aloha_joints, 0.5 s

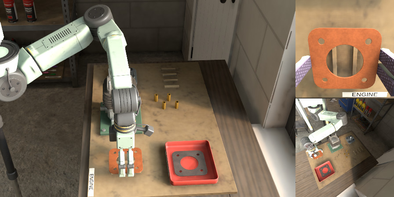R joints -33 107 91 119 75 80 -84, 603 -196 50, 0 -1 -100, 0 -100 1, 106. Torso joints 619. Base. Camera 593 -1036 1005, 7 76 -64, 100 -7 2
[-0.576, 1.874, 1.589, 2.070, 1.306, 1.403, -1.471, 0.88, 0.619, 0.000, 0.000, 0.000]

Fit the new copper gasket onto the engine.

[-0.608, 1.954, 1.312, 1.951, 1.114, 1.646, -1.415, 0.83, 0.618, 0.000, 0.000, 0.000]
